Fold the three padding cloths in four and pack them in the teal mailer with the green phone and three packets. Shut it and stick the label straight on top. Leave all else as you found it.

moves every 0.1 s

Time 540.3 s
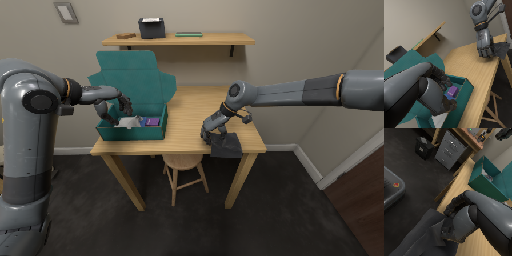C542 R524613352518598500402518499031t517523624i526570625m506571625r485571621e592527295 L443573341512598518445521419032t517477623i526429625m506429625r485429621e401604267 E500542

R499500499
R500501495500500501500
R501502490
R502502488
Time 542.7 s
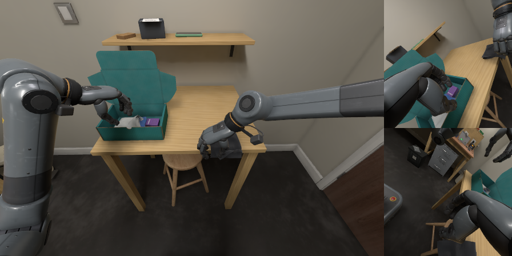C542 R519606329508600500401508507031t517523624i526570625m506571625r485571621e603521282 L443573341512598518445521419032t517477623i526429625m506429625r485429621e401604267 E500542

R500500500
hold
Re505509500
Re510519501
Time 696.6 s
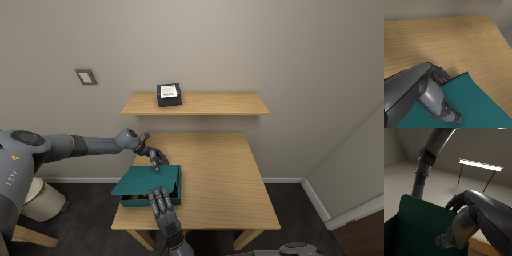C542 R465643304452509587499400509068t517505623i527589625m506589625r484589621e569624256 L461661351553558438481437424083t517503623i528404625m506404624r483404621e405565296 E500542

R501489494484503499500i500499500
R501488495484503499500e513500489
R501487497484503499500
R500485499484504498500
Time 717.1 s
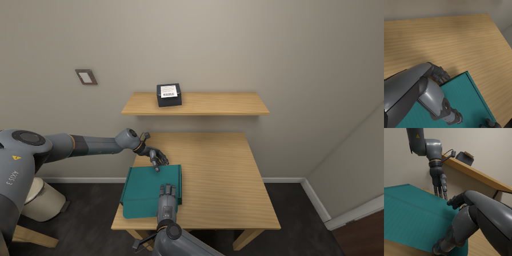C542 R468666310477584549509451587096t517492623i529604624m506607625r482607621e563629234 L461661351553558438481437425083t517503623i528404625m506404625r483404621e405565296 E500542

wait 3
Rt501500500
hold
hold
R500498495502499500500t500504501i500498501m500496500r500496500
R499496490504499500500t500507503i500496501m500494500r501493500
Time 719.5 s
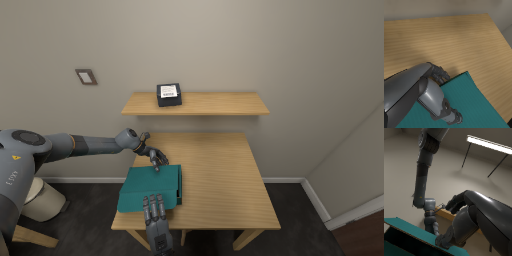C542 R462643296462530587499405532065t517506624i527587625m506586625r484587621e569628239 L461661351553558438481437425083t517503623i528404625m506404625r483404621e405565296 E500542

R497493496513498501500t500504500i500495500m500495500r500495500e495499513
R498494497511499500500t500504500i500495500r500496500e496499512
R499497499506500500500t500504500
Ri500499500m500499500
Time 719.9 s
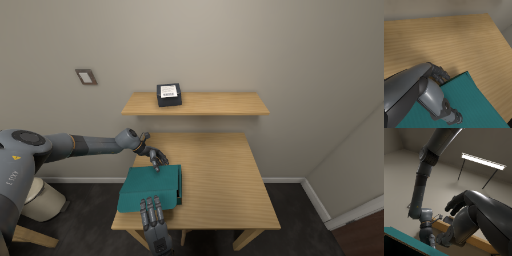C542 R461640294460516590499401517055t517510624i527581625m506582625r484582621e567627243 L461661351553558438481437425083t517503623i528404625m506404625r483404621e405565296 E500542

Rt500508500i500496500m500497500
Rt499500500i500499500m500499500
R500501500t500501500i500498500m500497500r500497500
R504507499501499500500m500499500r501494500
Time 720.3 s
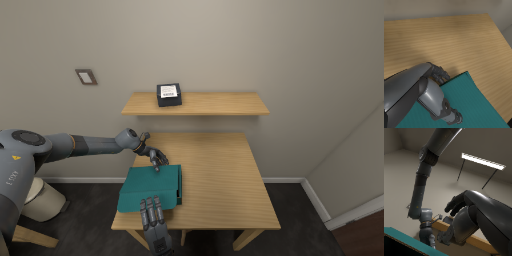C542 R461640295460516590499401517050t517513624i526579625m506580625r484581621e567628243 L461661351553558438481437425083t517503623i528404625m506404625r483404621e405565296 E500542

R507513499502498500500t500505500i500497500m500498500
R509517499502498500500t500502500i500498500m500498500r500498500
R510520500502498501500m500499500r500499500
R508521500503498501500t500505499i500496499m500497499
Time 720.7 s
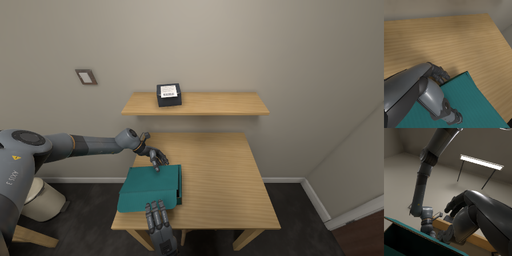C542 R465647294457513589499401514045t517516624i526577625m506577625r485576621e568627244 L461661351553558438481437425083t517503623i528404625m506404625r483404621e405565296 E500542

R505520499504498500500t500501500i500499500m500499500
R503517499503497500500t500506500i500497500m500498500
R501514501503497501500t500499500i500501500m500500501
R498510506
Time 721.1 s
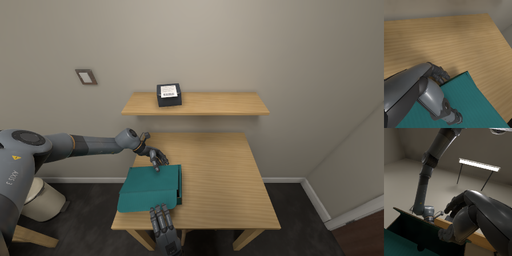C542 R466654294454508588500400509039t517520624i526575625m506576625r485576621e565627245 L461661351553558438481437425083t517503623i528404625m506404625r483404621e405565296 E500542

R494507511i500501500
R492505514t500499500m500500499e489499509
R493503514
R496501508
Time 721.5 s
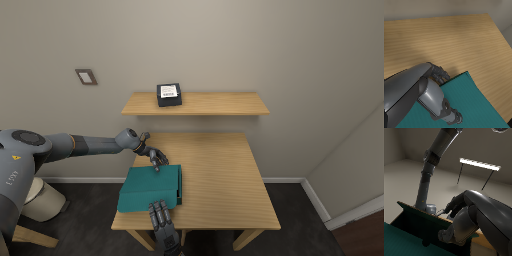C542 R464657299453507588500400508042t517518623i526576625m506576624r485576621e560627248 L461661351553558438481437425083t517503623i528404625m506404625r483404621e405565296 E500542

R499500503
hold
Rt500503500i500498500m500498500r500497500
Rt500505500i500496500m500496500r500495500
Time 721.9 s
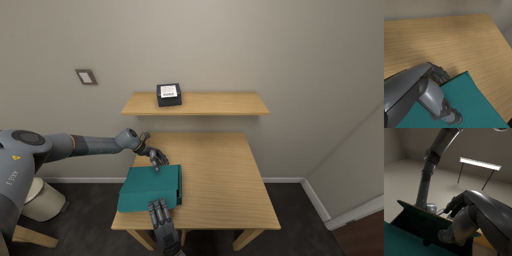C542 R463657300454508588500400508041t517518623i526575625m506576624r485575621e560627249 L461661351553558438481437425083t517503623i528404625m506404625r483404621e405565296 E500542

Ri500495500r500494500
Rt500504500i500496500m500496500r501494500
Rt500504500i500496500m500496500r501494500
Ri500496500m500496500r501494500
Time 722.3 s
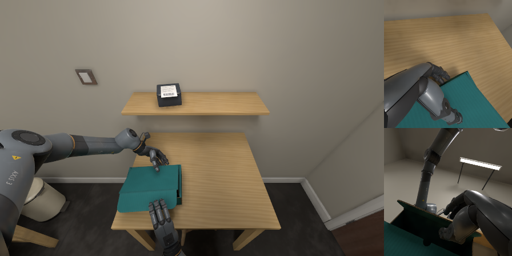C542 R463657300454508588500400509031t517523623i526570625m506571624r486568621e560627248 L461661351553558438481437425083t517503623i528404625m506404625r483404621e405565296 E500542

Rt500504500i500496500m500496500r501494500
Rt500504500i500496500m500496500r501494500
Rt500504500i500496500m500496500r501494500
Rt500504500i500496500m500496500r501494500
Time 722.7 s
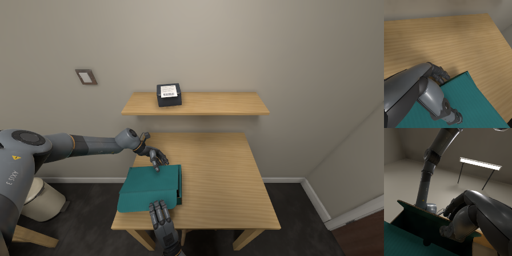C542 R463657300454508588500400509021t517528624i525565625m506566624r486561622e560627248 L461661351553558438481437425083t517503623i528404625m506404625r483404621e405565296 E500542

Rt500504500i500495500m500496500r500499499
Rt500504500i500495500m500496500r500500499
Rt500504500i500495500m500496500
Rt500504500i500495500m500496500
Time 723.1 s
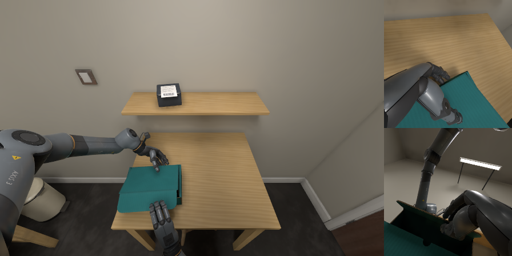C542 R463657300454508588500400509011t517532624i525559625m506561624r486559621e560627248 L461661351553558438481437425083t517503623i528404625m506404625r483404621e405565296 E500542

Rt500504500i500495500m500496500
Rt500504500i500495500m500496500
Rt500504500i500495500m500496500
Rt500505500i500499500m500501500
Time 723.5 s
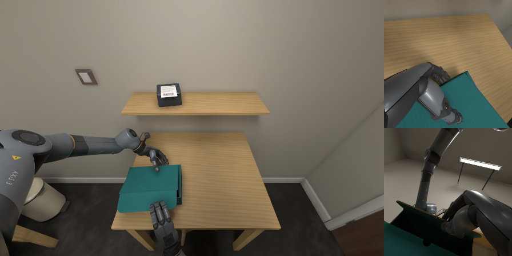C542 R463657300454508588500400509003t517536624i524554625m506557625r486559621e560627249 L461661351553558438481437425083t517503623i528404625m506404625r483404621e405565296 E500542

Rt500502499i500498499m500499500
Rt500506498i500496498m500498499
R500500500t501509496i499493497m500496498r500499500
Rt501511496i499492497m500496498
hold
Rr500499500
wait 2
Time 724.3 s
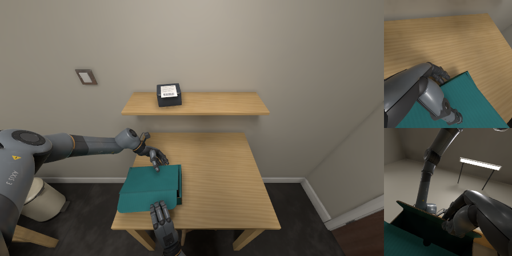C542 R463657300454508588500400508000t517538623i524553625m506556624r486558621e560627248 L461661351553558438481437425083t517503623i528404625m506404625r483404621e405565296 E500542

R500494501502500500500
R500488503503500500500
R500486505504500500500
R500487506504500500500
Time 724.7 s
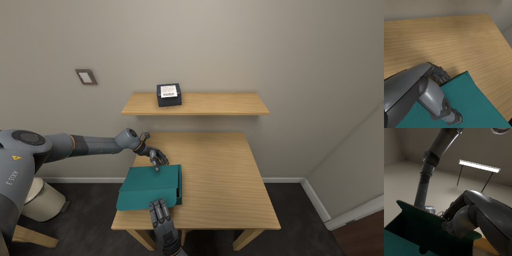C542 R463653301453504588500400504000t517539623i524553625m506556624r486558621e561627250 L461661351553558438481437425083t517503623i528404625m506404625r483404621e405565296 E500542

R500490507504500500500
R500493508504500500500
R500498509504500500500
R499502509504500500500
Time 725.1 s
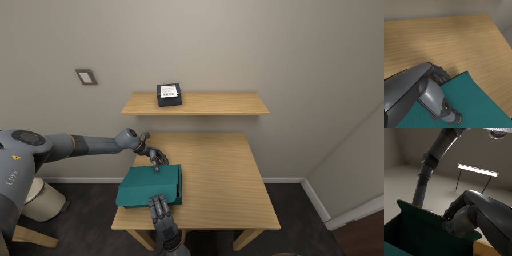C542 R463649304453499588500400498000t517539623i524554625m506556624r486558621e561626252 L461661351553558438481437425083t517503623i528404625m506403625r483403621e405565296 E500542

R499506509504500500500
R499508509504500500500 Lr500501500
R499509509503501500500
R500510509503501500500 Lr500502500
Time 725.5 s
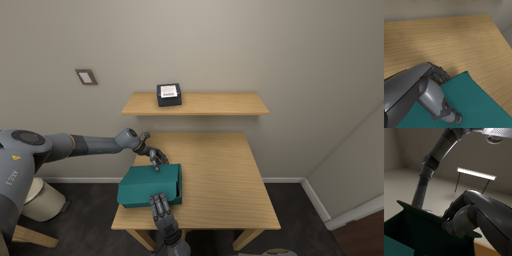C542 R463651307453493588501400493000t517539623i524553625m506556624r486558621e556626254 L461661351553558438481438424084t517503623i528404625m506402624r483402621e405565296 E500542

R500509509503500500500
R500509509503500500500 Lm500502500r500503500
Lm500503500r500504500
hold
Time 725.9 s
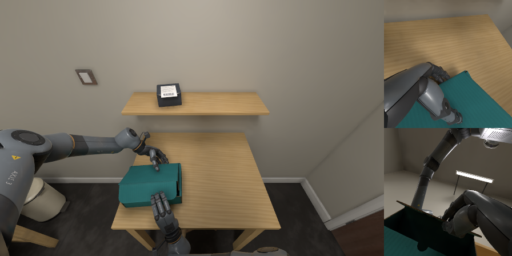C542 R463654309453488588501401487002t516538623i524553624m506558624r486559621e550626254 L461661352553559439481438424085t517503623i528403624m506401624r483401620e405565296 E500542

Lm500504500r500505501
Lm500505501r501506501
Rt503513496m500494498r500497499
R500503506t504516494i499490496m500493497 Lm500505501
R500505507t504517494m500492497 Lm500506501r501506501
R500506509 Li500501501r501507501
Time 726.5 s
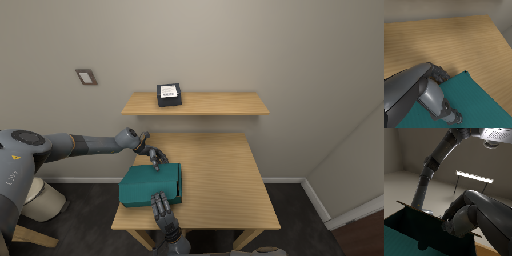C542 R463654309454487588501401486002t517538623i524553624m506558624r486559621e550626255 L461661352553559439481438424084t517503623i528403624m506401624r483401620e405565296 E500542

R500507510497500500500t503513496i499493497m500494498
R499507510495500500500t501505498i500498499m500498499r500499500 Lm500507501r501508501
R498508508494500499500t501500500i500501500m500499500r500499500 Lm500508500
R498506507493501499500t501500500i500502500m500501500r500500499 Li500503500m500509500r501509501
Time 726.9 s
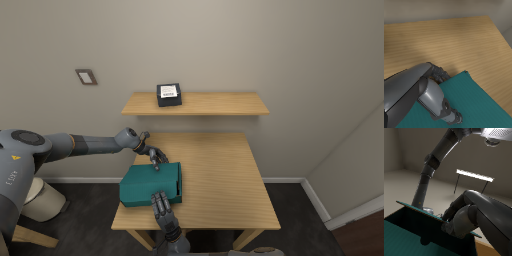C542 R462656310454490588501401489006t516534624i524553624m506560624r486562622e548626254 L461661352553559440481439423085t517503623i528402625m506401625r483401620e405565296 E500542

R498504506491501500500t501502499i500501500m500499500r500499499
R499504505489501500500t501503499i500501500m500499500r500499499e511501500 Lm500509500r501509502
R499504505487502499500t501502499i500503500m500501500r500499500e513501499 Lr501509502
R499505505484504499500t502498498i501511500m500505499r500503500 Lr501510501
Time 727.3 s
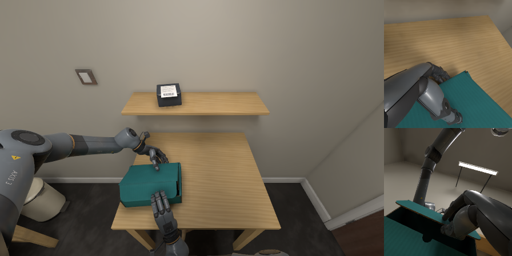C542 R462657310457501590500400501014t515529625i524555624m506563625r486566621e552626253 L461661352553559440481439423084t517503623i528403625m506402624r483402621e405565296 E500542

R499506506482505499500t503503498i501507500m500501499r500498500 Lr501510501
R499505506481506498500t503499498i501509500m500506499r500502499 Lm500509500
R499504505480506498500m500504501r500500499
R499503503480506497500t500494500i501508500m500506500r499506500 Li500499500m500507501
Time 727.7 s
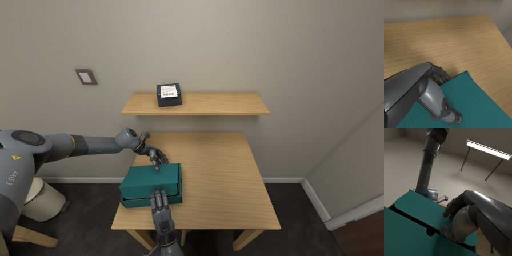C542 R462660311466526591498404527023t518527622i525565624m506569624r485568620e556628246 L461661351553559439481438424082t517503623i528405625m506405624r483405621e405565296 E500542

R500503503481505497500t499496501i500505501m500502501r499507501e508502487
R500503504482505497500t499494501i501506500m500505500r499510501
R499503504484504497500m500505501r499510501
R499502504486503498500t500494500i501506500m500509500r499512500 Lm500505500r501506500
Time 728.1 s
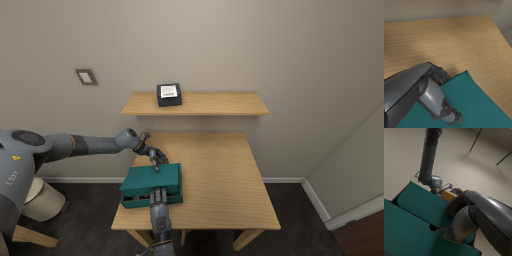C542 R461662312475549583497414550035t517521623i526572624m506573624r485575620e558629240 L461661351553559439481438424082t517503623i528404625m506405625r483405621e405565296 E500542

R500502504488502498500t500497500i500502500m500506501r499508501
R501503504489501498500t500494500i501506500m500510500r499511500 Lm500505500r501505500
R501503503491500499500 Lm500505500
R500502503m500507500
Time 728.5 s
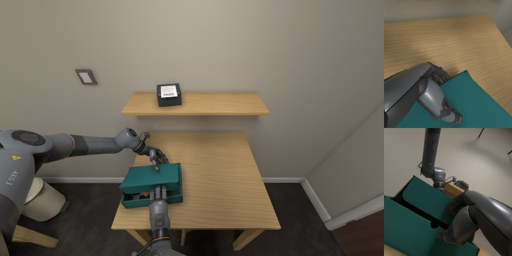C542 R461662311478561576496422562048t517516623i526578624m506582624r484586620e558629237 L461661352553559439481438424083t517503623i528404625m506404625r483404621e405565296 E500542

Rm500504501r500503501
Rm500502501r500501501
Rm500500501r500499501 Lm500505500
Rm500499500r500498501 Lr500505501
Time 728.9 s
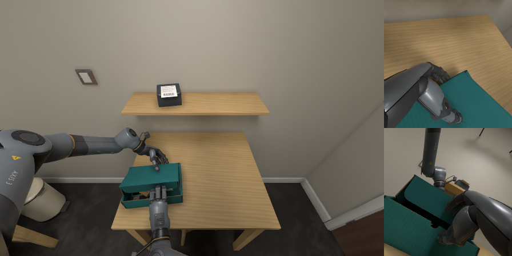C542 R461662311478562576496422563052t517514623i527580624m506585625r484588621e558629237 L461661352553559439481438424083t517503623i528404625m506404625r483404621e405565296 E500542

R502504502498499499500m500498500r500497500 L502501495501500500500m500504500
R504506500498499498500m500498500r500497500 L502502493505500500500
R504507499m500498501e504500503 L502502492507501501500
R502507499497500499500r500498500 L502502492506501501500r500504500
